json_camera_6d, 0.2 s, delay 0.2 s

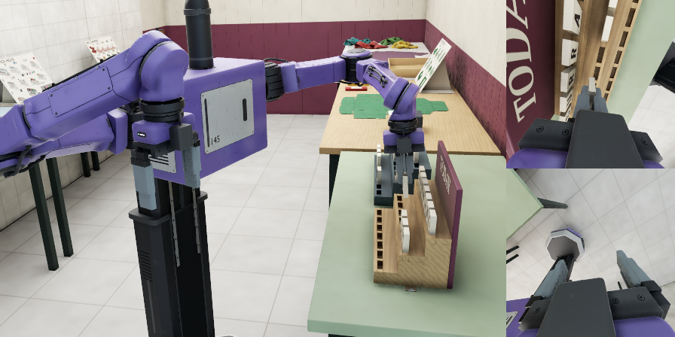R -135 35 849, 4 94 34, -58 30 -75, 94. L 383 24 1299, 12 95 28, -97 5 25, 11. Base. Camera 648, -4 -94 -34
{"right": {"position": [-0.135, 0.035, 0.849], "rotation": [0.811, 0.169, -0.561, -0.584, 0.300, -0.754], "gripper": 0.094}, "left": {"position": [0.383, 0.024, 1.299], "rotation": [-0.223, 0.303, -0.926, -0.967, 0.050, 0.250], "gripper": 0.011}, "base": [0.000, 0.000, 0.000]}

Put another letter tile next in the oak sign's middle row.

{"right": {"position": [-0.136, 0.035, 0.849], "rotation": [0.811, 0.169, -0.561, -0.584, 0.300, -0.754], "gripper": 0.094}, "left": {"position": [0.363, 0.074, 1.255], "rotation": [-0.225, 0.278, -0.934, -0.963, 0.084, 0.257], "gripper": 0.000}, "base": [0.000, 0.000, 0.000]}
